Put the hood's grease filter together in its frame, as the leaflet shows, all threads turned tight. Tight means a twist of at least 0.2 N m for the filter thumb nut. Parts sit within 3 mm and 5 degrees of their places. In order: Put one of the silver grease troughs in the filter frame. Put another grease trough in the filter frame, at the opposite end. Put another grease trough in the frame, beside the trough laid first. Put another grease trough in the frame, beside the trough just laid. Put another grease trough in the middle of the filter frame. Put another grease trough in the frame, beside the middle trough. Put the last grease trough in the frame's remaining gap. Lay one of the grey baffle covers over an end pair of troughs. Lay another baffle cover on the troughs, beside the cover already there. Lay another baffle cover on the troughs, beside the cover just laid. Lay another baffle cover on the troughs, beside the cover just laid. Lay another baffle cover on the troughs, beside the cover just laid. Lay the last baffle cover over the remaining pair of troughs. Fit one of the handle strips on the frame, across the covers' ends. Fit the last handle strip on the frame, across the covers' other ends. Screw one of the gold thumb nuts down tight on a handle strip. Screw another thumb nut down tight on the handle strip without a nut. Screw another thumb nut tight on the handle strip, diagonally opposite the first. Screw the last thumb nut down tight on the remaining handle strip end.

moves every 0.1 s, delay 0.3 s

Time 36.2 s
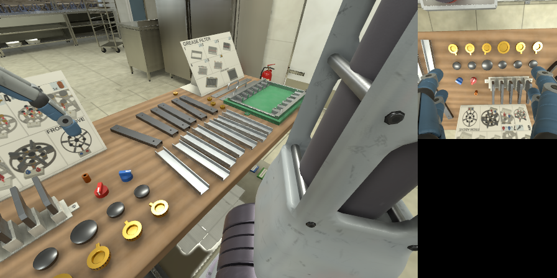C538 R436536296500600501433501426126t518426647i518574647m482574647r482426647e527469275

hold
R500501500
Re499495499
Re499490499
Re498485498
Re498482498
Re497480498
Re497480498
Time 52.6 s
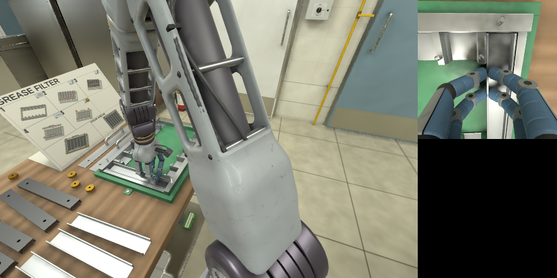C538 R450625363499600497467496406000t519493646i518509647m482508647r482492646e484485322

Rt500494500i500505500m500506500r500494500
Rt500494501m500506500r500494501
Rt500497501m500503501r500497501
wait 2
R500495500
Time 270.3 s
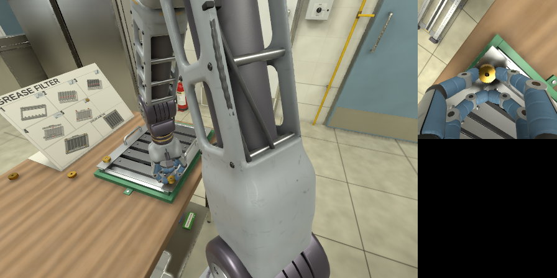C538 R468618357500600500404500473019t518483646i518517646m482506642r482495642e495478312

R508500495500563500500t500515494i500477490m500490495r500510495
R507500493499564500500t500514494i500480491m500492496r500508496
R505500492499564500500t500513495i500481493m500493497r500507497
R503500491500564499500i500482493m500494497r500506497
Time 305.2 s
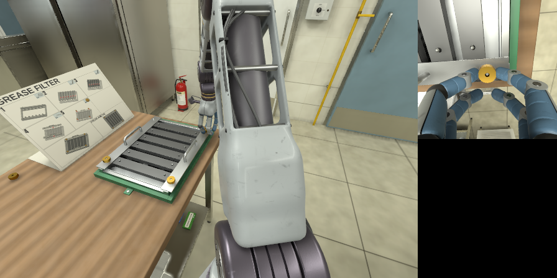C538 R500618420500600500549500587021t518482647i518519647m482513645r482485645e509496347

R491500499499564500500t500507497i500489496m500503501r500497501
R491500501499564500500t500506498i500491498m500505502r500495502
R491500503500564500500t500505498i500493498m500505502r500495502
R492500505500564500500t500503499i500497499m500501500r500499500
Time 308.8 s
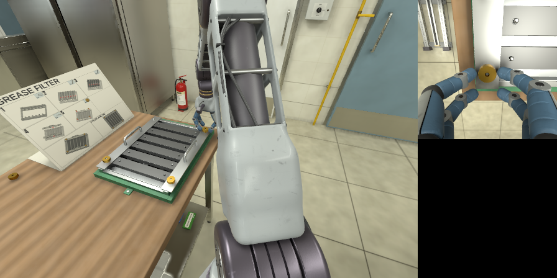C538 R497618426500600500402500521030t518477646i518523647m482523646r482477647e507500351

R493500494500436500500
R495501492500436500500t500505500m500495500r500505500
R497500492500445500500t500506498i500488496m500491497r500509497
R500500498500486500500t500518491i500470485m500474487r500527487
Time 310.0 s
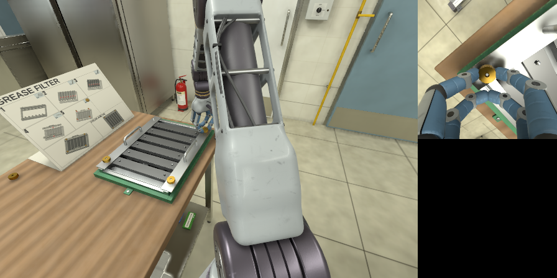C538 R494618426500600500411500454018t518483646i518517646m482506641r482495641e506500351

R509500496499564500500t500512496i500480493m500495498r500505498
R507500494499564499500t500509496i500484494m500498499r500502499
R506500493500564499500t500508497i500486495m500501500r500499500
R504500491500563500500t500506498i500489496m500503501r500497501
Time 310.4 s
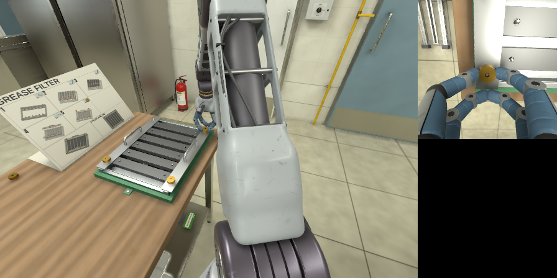C538 R498618426500600500408500540019t518482646i518518647m482506642r482495642e508500351

R503500490500563500500
R501500490499564500500t500509497i500487495m500499500r500501499
R498500490499564500500t500510496i500484494m500496498r500504498
R496500491500564500500t500511496r500505498
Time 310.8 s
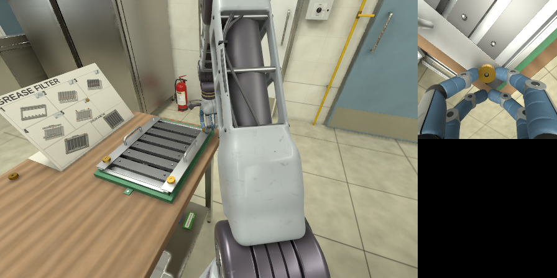C538 R500618423500600500474500596020t518481646i518518647m482508643r482493643e509498349

R494500492500564499500
R493500494499564500500i500483494m500496499
R492500495499563500500
R491500498500563500500
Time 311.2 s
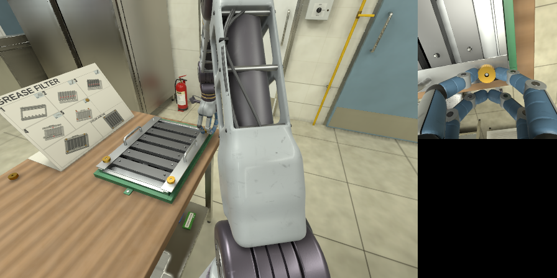C538 R500618420500600500559500581020t518481646i518517647m482507642r482494642e509496347

R490500500500564499500i500485494m500498499r500502499
R490500502500564500500t501509497i499486495m500499500r500501500
R491500504500564500500t500507498i500490497m500500499r500501500
R492500506500564500500t500502499i500496499m500499500r500501500
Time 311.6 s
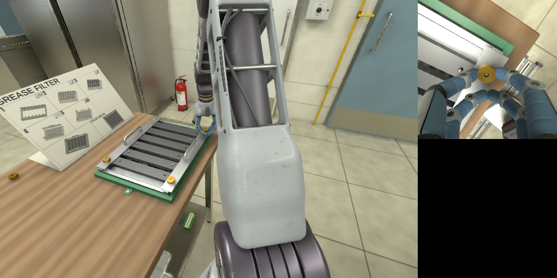C538 R496618418500600500600500506020t518481646i518517647m482507643r482494643e507496346

R494501507499560500500t499500500i500499500m500499500r500500499
R497501505500539500500t500499500i500500499m500501500r500499500
R499500502500516500500t500499500
Rt500499500i500500499r500499500
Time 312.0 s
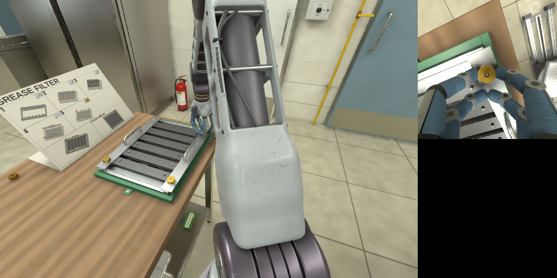C538 R493618419500600500567500426021t518481647i518518647m482508643r482493643e505497347

R500500500t500497500i500502500m500503500r500497500
Rt500496500i500504500m500504500r500496500
Ri500504500r500496500
Rt500499500m500507502r500493502
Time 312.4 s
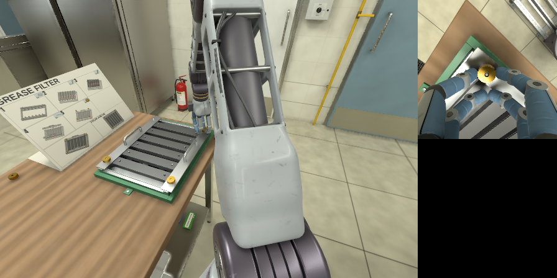C538 R492618420500600500537500407024t518479647i518520647m482508643r482492643e505497348

R501500498500487500500t501501500i500501500m500509503r500491503
R503500495500463500500m500509503r500491503
R505500494500444500500r500493502
R507500494500437500500m500504501
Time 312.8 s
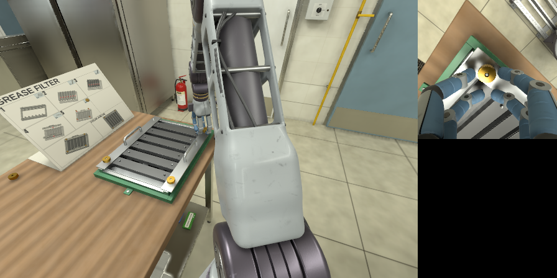C538 R492618420500600500539500408032t518476647i518523647m482514644r482486644e505497348

R508500496500437500500
R509499497500437501500r500498500
R509500500500436501500r500499500
R510500502501436500500
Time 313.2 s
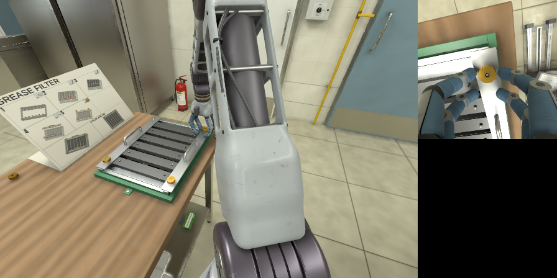C538 R494618418500600500591500460031t519477647i518524647m482522646r482478646e506496347

R509500505501436500500
R508499506500437500500
R506500508500437500500
R504500508500436500500
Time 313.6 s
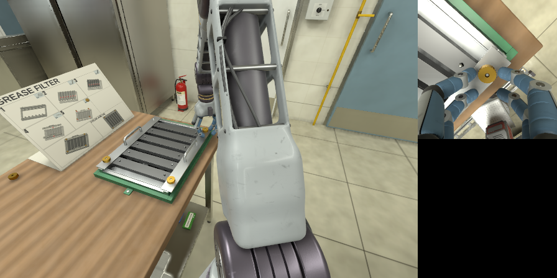C538 R498618418500600500589500546031t519477647i518524647m482522646r482477646e508496346

R502500509500436500500
R500500510500436500500
R498500509500436500500
R496500509500436501500
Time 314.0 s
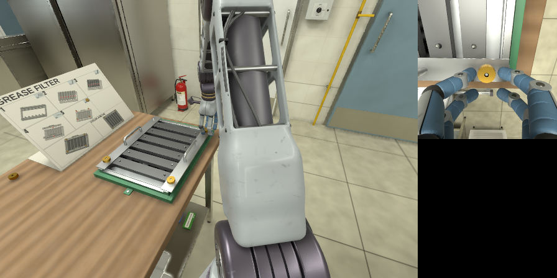C538 R500618421501600500520500598031t519477647i518524647m482522646r482477646e509497348

R494500507500437501500
R493501506500437500500
R491500504501436500500
R490500503500436500500
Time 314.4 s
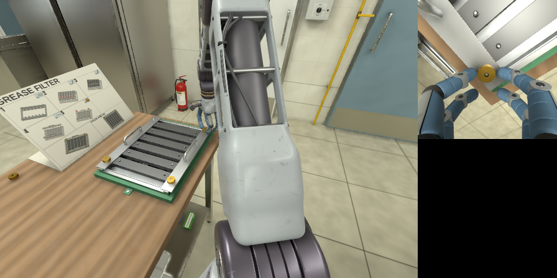C538 R499618425500600500436500577031t519477647i518524647m482522646r482477646e509499350

R490499501500437500500
R491500499500437500500
R492500496500436501500t500504500i500496500m500497500r500503500
R492500494500436501500t500506500i500494500m500495500r500505500
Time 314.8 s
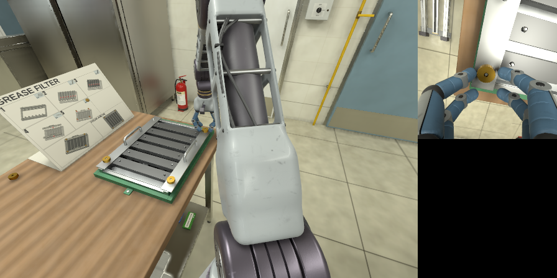C538 R496618427500600500400500499031t519477647i518524647m482522646r482477646e507500351

R493499492501436500500
R495499491501437500500t500501500i500499500m500499500r500501500
R498500495500463500500t500514494i500481492m500483493r500517493
R501501502499510500500t500526487i500466481m500468482r500532482
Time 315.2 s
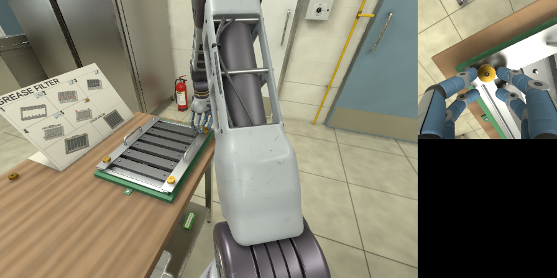C538 R492618425500600500438500422024t519480647i518520647m482519647r482480646e505500351

R503500507500547500500t500529484i500462477m500465479r500534479
R506500508500562500500t500525487i500465480m500480488r500520488
R507499506500563500500t500525488i500466482m500481490r500519490
R508499504500563500500t500524489i500467483m500482491r500518491
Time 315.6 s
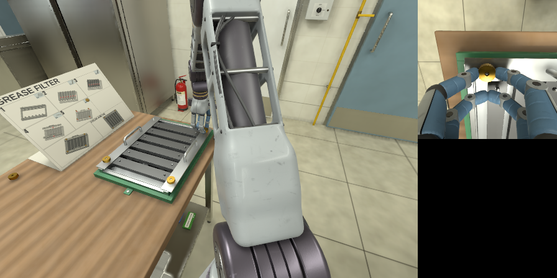C538 R492618424500600500459500409019t519482646i518518646m482505641r482495640e505499350

R508499503500563500500
R509499501499564500500t500523490i500468484r500518491
R509499499499564500500t500522490i500469485m500484491r500516492
R509499497500563500500t500521491i500472487m500486493r500514493
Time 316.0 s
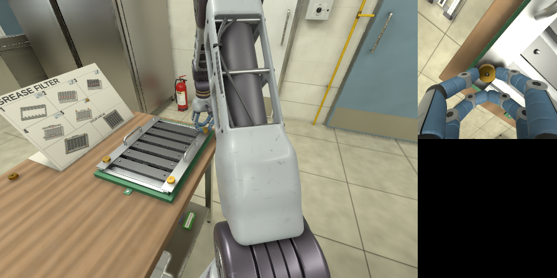C538 R495618426500600501404500474019t519483646i518517646m482505641r482495641e506500351

R507499495500563499500t500520492i500474489m500488494r500512494
R506499493500563500500t500518493i500476490m500489495r500511495
R504499492500564500500t500517493i500477490m500491496r500509496
R503499491500564500500t500516494i500480492m500493497r500507497
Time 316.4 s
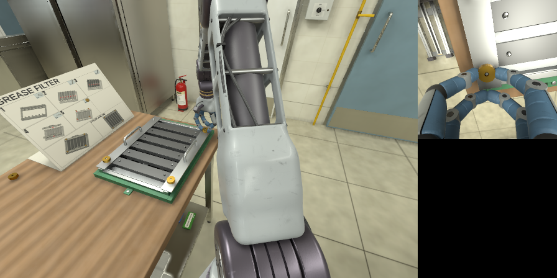C538 R499618426500600500418500558019t518482646i518517646m482505642r482495642e508500351

R500500491499563500500t500514495i500482493m500495498r500505498
R499499491500563500500t501513496i500483494m500496499r500503499
R497500491500563500500t501512496i500485495m500498499r500502499
R495500491500563500500t501511496i499487495m500499499r500500499
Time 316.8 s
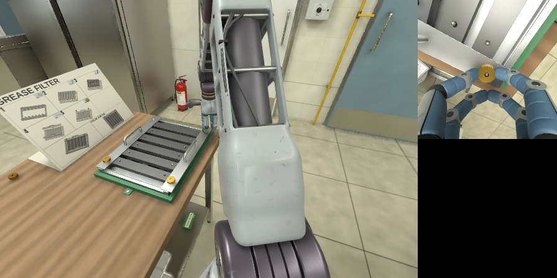C538 R500618422501600500494500600019t518482646i518517646m482506642r482494642e509498349

R493500493499563500500t500508497i499490497m500502501r500498501
R491500495500564500500t500506498i499492498m500504502r500496502
R491500497500564500500t500503499i500496499m500502501r500499501
R491500498500563500500t501500500i500499500m500499499r500502499
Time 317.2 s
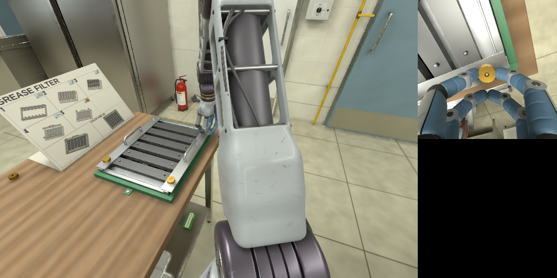C538 R499618419500600500573500569020t518482647i518518647m482507643r482493642e508496347

R493500499499549500500t500499500i500499500r500502499
R496500500500525500500t500499500i500500499m500499499r500501499
R501500500500493500500t500499500i500500499m500501500r500499500
R506500500500463500500t500499500i500501499r500498500
